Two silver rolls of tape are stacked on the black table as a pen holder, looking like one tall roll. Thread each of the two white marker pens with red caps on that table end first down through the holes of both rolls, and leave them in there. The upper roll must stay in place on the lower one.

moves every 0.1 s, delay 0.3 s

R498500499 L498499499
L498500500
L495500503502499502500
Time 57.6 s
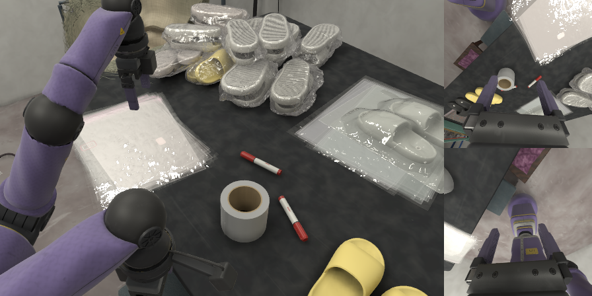C544 R478626302500600500486500401068e433592271 L460605396500600500514500599068e435585354

L490500508505497505500
L485500514507496509500
L478499520509494513500
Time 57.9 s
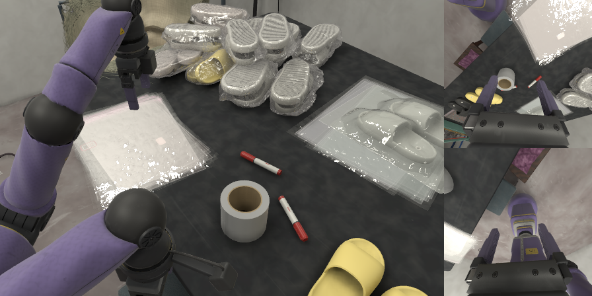C544 R478626302500600500486500401068e433592271 L459605396500600500514500599068e435585354

L471497524512492517500
L465492524514491522500e517513508
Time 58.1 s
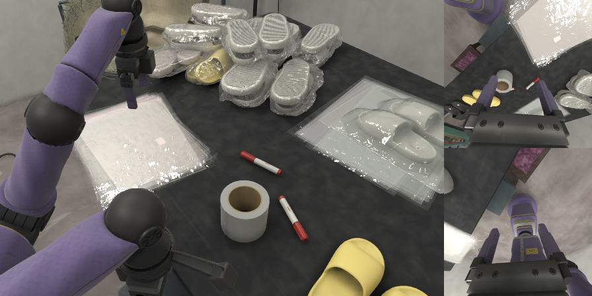C544 R478626302500600500486500401068e433592271 L458605398496600503512497599068e435585354

L459485522515489527500e519516509
L455475518516487532500e518516510
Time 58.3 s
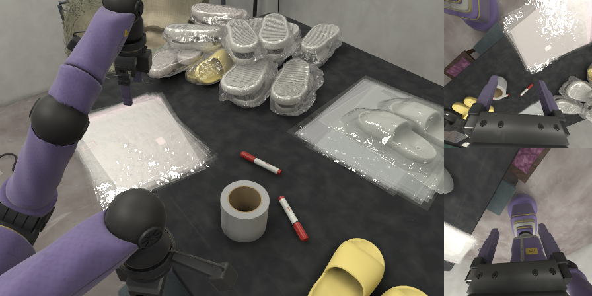C544 R478626302500600500486500401068e433592271 L453605402486599509508492599068e436586355

L453464510516485538500e518518511
L457452497515482543500e518522512
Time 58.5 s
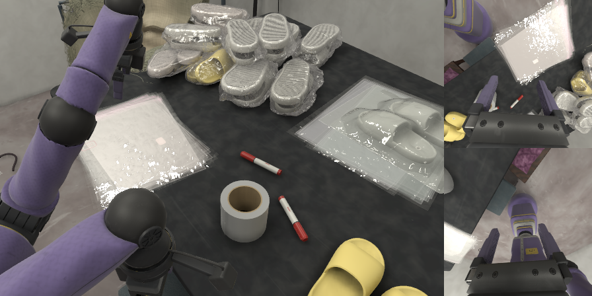C544 R478626302500600500486500401068e433592271 L446603408470594517503483599068e439588357

L467441481515478547500e519524512
L483433464514474550500e518526512
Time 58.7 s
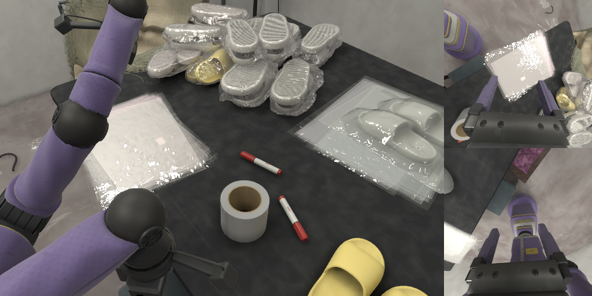C544 R479626302500600500486500401068e433592271 L436598412447582523499472596068e443591359

L506430446513469552500e517528513
L535436429513462553500e516530514
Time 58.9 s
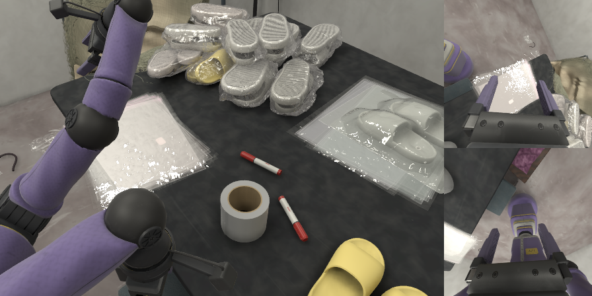C544 R478626302500600500486500401068e433592271 L427588412421558522497461592068e446595362

L566452416514456552500e516533514
L596479411518451549500
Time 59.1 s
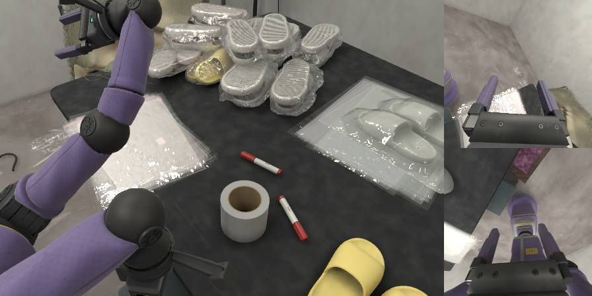C544 R478626302500600500486500401068e433592271 L423573405403523509497450587068e450600364

L615512411526449543500
L613541414535453536500
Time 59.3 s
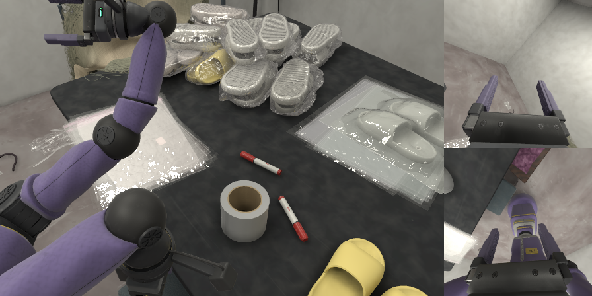C544 R478626302500600500486500401068e433592271 L430559390403484482495441580068e453606366

L592556419542463529500
L569562425546470523500
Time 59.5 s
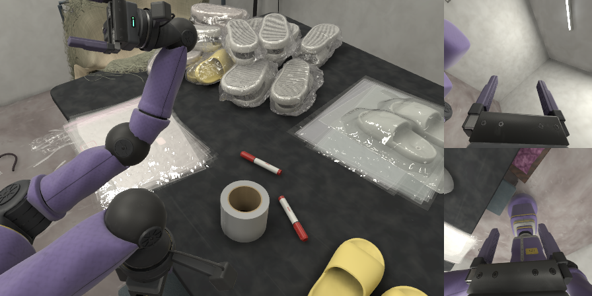C544 R479626302500600500486500401068e433592271 L451553371427456447493429570068e456614369

L555567436548473519500
L548572453548473516500
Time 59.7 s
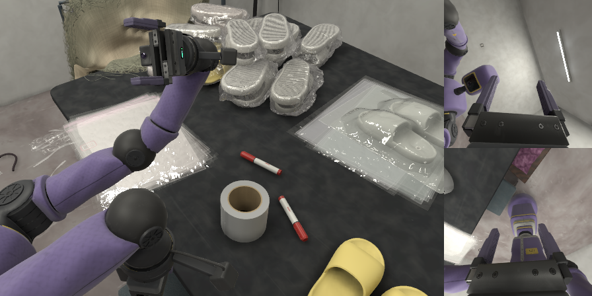C544 R479626302500600500486500401068e433592271 L477561352464458417495412547068e457619370

R498500499 L544575473548472513500
L540572493547472509500
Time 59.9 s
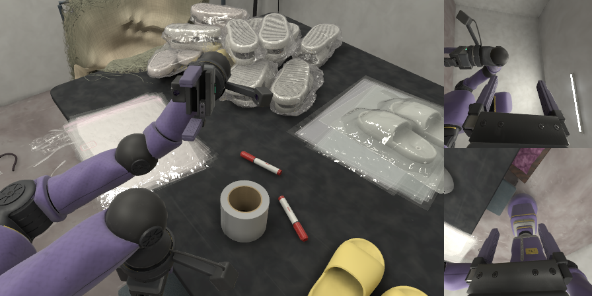C544 R479626302500600500486500401068e433592271 L493575336489485402505401514068e458619368

L534565510545473505500
L529556523544473502500e501494488
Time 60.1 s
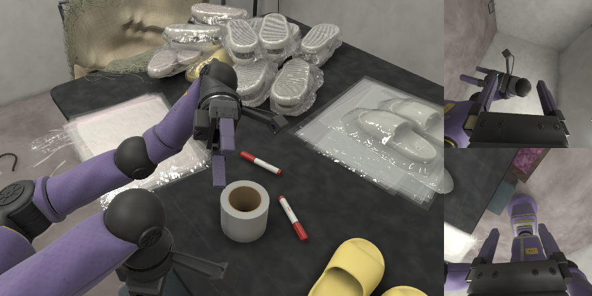C544 R478626302500600500486500401068e433592271 L505591325508521402518404481068e459618365

L524545533543474500500e499493488
L519531541540476497500
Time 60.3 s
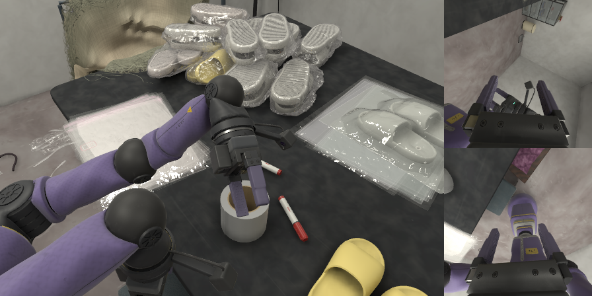C544 R479626302500600500486500401068e433592271 L515607323524554419532417454068e459617362

L515519544538479495500
L511509543536481494500
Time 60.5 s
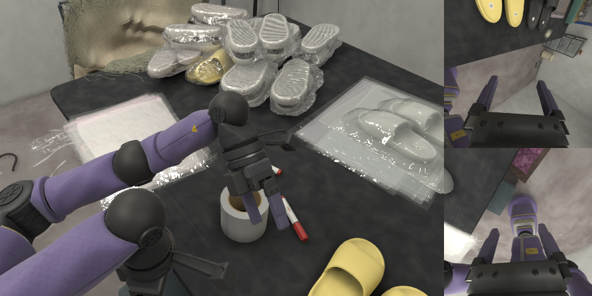C544 R479626302499600500486500401068e433592271 L522620327536577447545436438068e460616360

L507500540533483493500
L504493536530486492500
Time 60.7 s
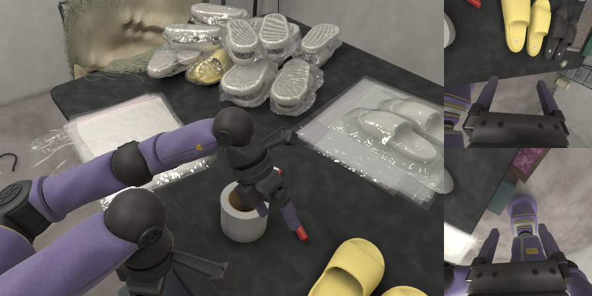C544 R478626302500600500486500401068e433592271 L527627337544588480557456430068e459615359

L502489531526488493500
L500487526523490493500
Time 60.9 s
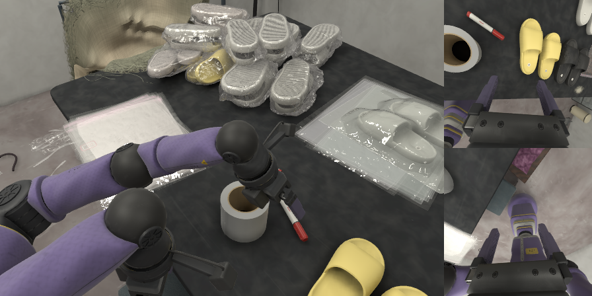C544 R478626302500600500486500401068e433592271 L530630346548587510565473429068e460615356

L498487520519492494500
L497488515515493495500
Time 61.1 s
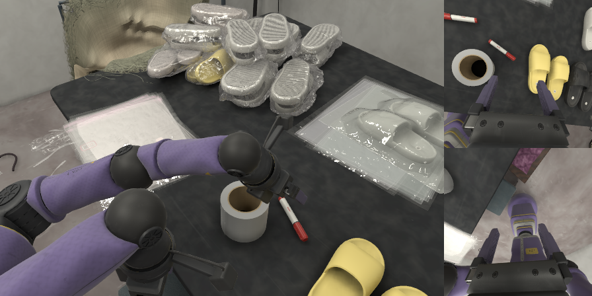C544 R479626302500600500486500401068e433592271 L532629355550580535572485432068e460615356

L497490511511495496500
L497493506507498498500
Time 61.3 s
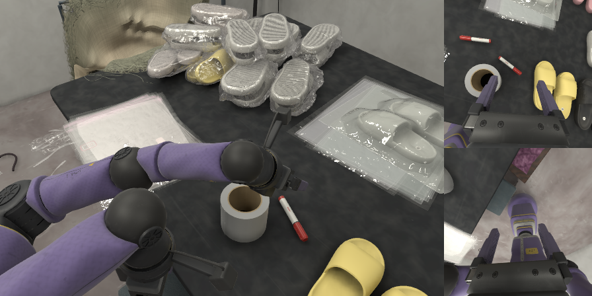C544 R478626302500600500486500401068e433592271 L533626361550570552576493436068e460615355

L496497502504499499500
hold
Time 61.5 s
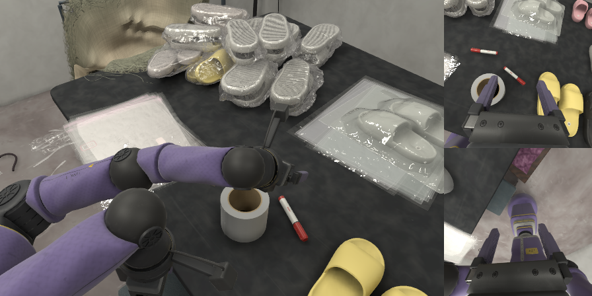C544 R478626302500600500486500401068e433592271 L533624365549561562580498440068e460615354

hold
hold
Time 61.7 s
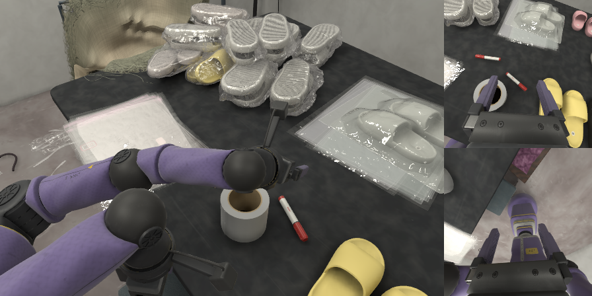C544 R479626302500600500486500401068e433592271 L533622366549557566581500441068e460615353

hold
R498501499
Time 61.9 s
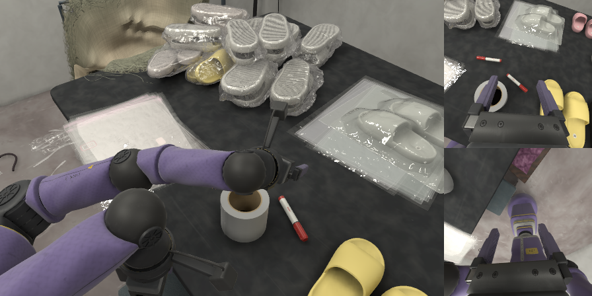C544 R478626302500600500486500401068e433592271 L533622366548556567581500441068e460615354

R498505499e509512497 L497505500e500503496
R499512499e515523492 L497513500e502510498
R500519498e517531491 L498519499e504519501
R499524498e516534491 L498524499e506525504
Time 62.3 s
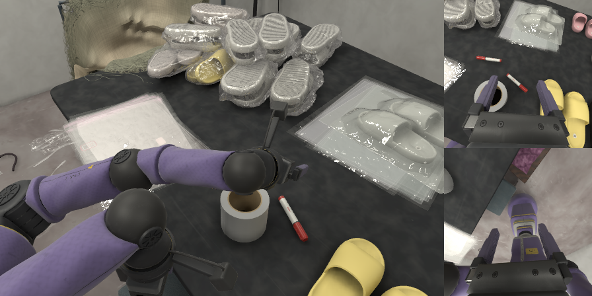C544 R478626302500600500486500401068e433592271 L533622366549556567581500441068e460615354

R498528499500500501500e516535490 L497528500500500501500e506528506
R498524499e514531493 L497524500e506524504
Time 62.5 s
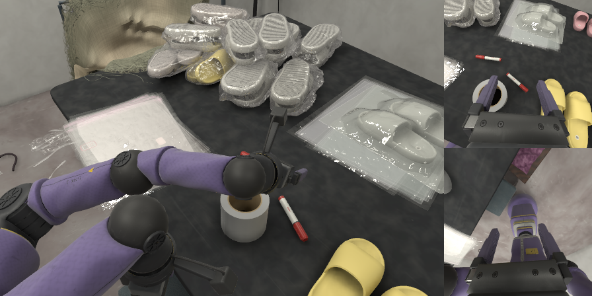C544 R479630302499600500486500401068e435596269 L533626366548556567581500441068e460616354

R498518499e511526496 L497519500e505520501
R498516499e509524498 L496516500e504519500
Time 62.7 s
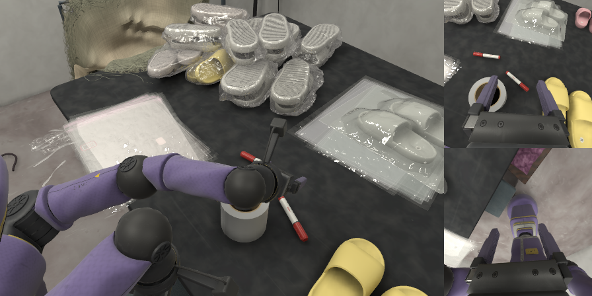C544 R479636302499600500486500401068e438603266 L533632366548556567581501441068e461621356

R498517499e509525498 L497516499e505520500
R498518499e510526498 L498517499e505521500
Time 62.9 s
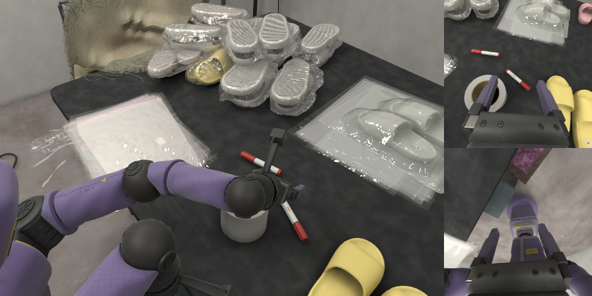C544 R479641302499600500486499401068e441609264 L533637366548556567581501441068e462627358

R498517500e510526498 L497517500e505520500
R498515499e509525499 L497515500e504519500
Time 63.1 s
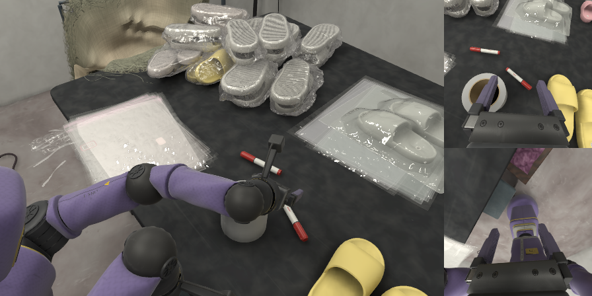C544 R479645302499600500486499401068e443614263 L533641366548556567581501441068e462630360

R497516499e509526498 L497515500e505520500
R497516499500500499500e510527499 L496515500e505521501
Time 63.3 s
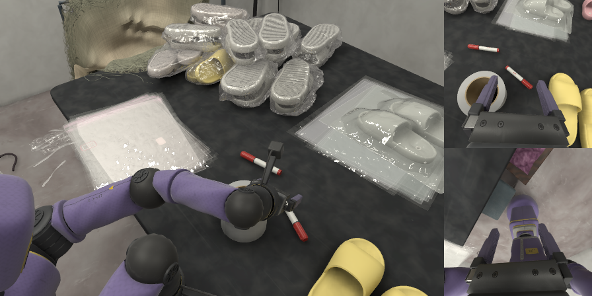C544 R479650302499600500486499401068e445622262 L533646366548556567581501441068e464637361

R497511500e509526502 L497510499500500499500e505519499
Re507517503 L497502499e502511496
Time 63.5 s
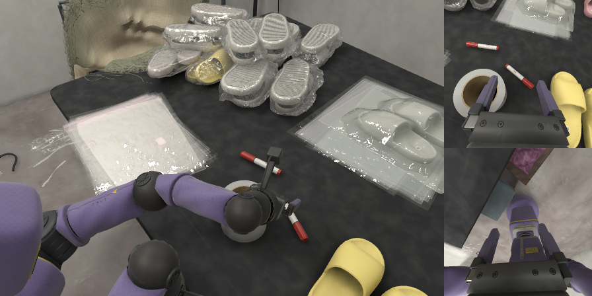C544 R479653302499600500486499401068e447627261 L533650366548556567581501441068e464641363

hold
hold
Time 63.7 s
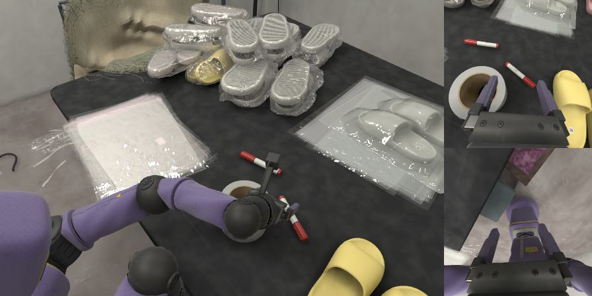C544 R479656302500600500487500401068e448630261 L533652366548556567581501441068e465643363

hold
L498501500
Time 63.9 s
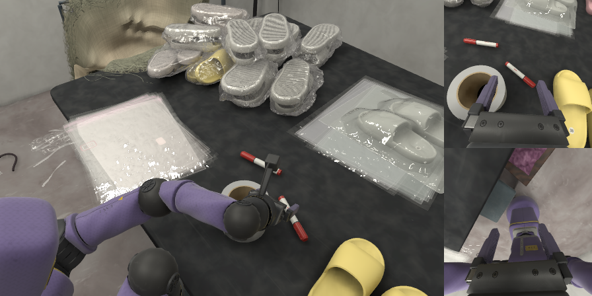C544 R479656302500600500486500401068e449634261 L533652366549556567581500441068e465645363

L498501499
R498500499 L503503498
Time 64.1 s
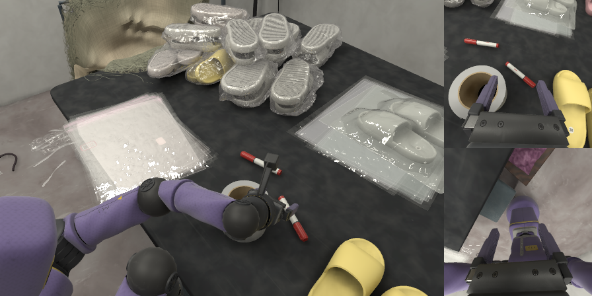C544 R478656302500600500487500401068e449634261 L532652366549556567581500441068e465645363

L510507497
L518516495
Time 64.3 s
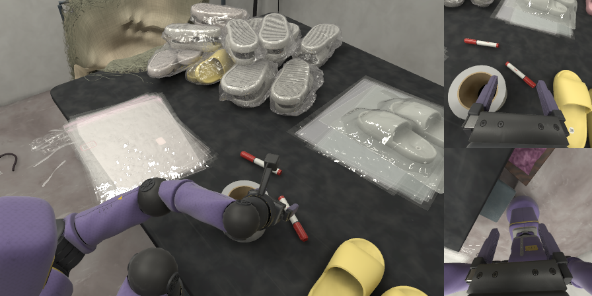C544 R478656302499600500486500401068e449634261 L532652366548556567581500441068e465645363

L524525494
L522533497
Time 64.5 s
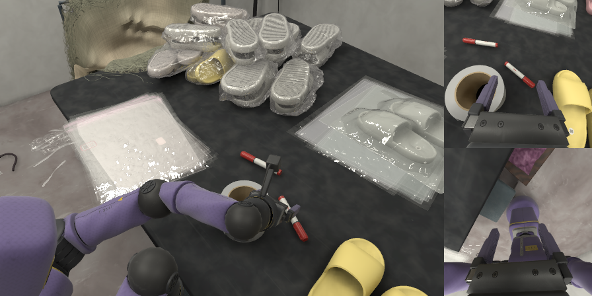C544 R478656302500600500487499401068e449634261 L534653366548556567581500441068e465645362

L517539502
L511537506
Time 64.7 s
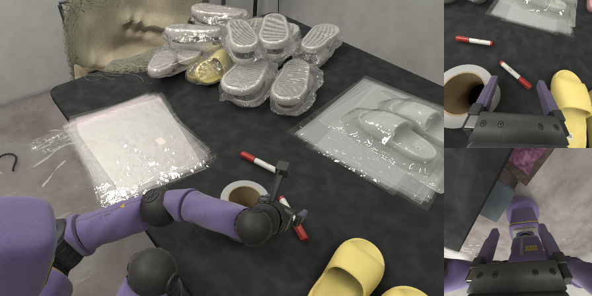C544 R478656302500600499487499401068e449634261 L539658365548556567581500442068e467647358

L504530507
L499521506
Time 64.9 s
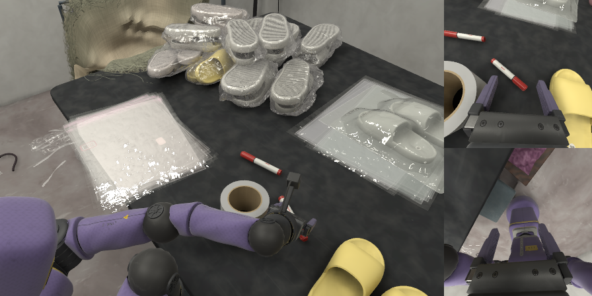C544 R478656302500600500486499401068e449634261 L545666365548556567581501442068e469651351

L496513505
L495506503
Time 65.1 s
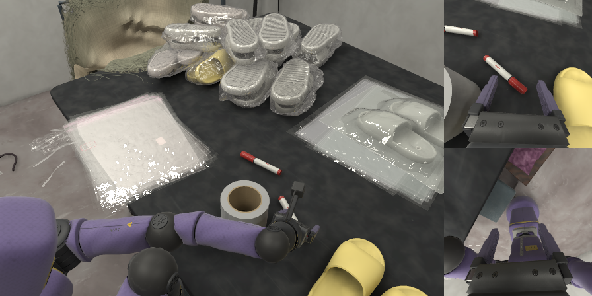C544 R478656302500600500487499401068e449634261 L548673367548556567581501442068e470655348

hold
hold
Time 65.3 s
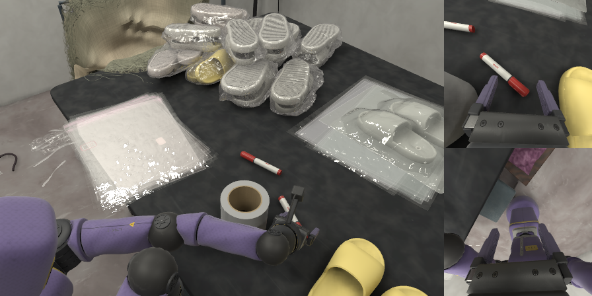C544 R478656302500600500487499401068e449634261 L548677368548556567581500442068e470658350

L497504502499499500500
L499510503
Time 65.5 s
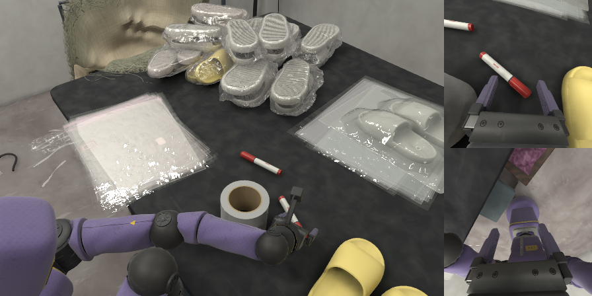C544 R478656302500600500487499401068e449634261 L548678368548556567581500441068e470658352

L499512503500499499500
L497511503501499499500
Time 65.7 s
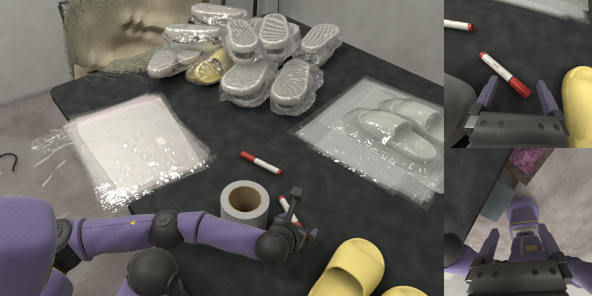C544 R478656302499600500487499401068e449634261 L548679369548556567581500442068e470658352

L496508501
L495506500500500500489
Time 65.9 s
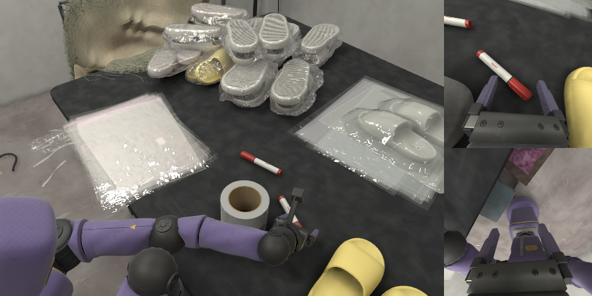C544 R478656302499600500487499401068e449634261 L549681369548557567582500442068e471660349

L494503500
L494501500500500500478
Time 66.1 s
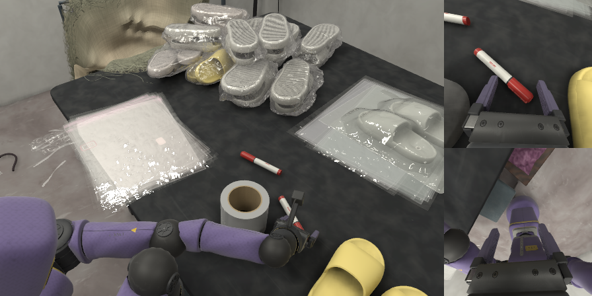C544 R478656302499600500487499401068e449634261 L550684370547556568582500443068e471661348

L495501500500501500500
L496501499499501500488
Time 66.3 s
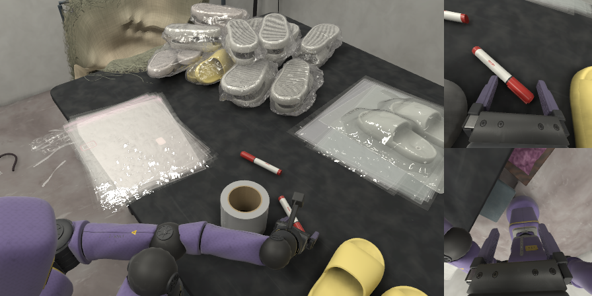C544 R478656302500600500487499401068e449634261 L550685370547556568582500443065e471662346

L496501500499501500500
L496501500500501500490
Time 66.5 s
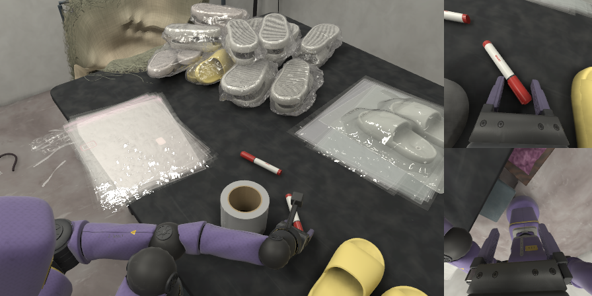C544 R478656302500600500487500401068e449634261 L549685370547556568582500443046e471662347

L496501500500501500488
hold
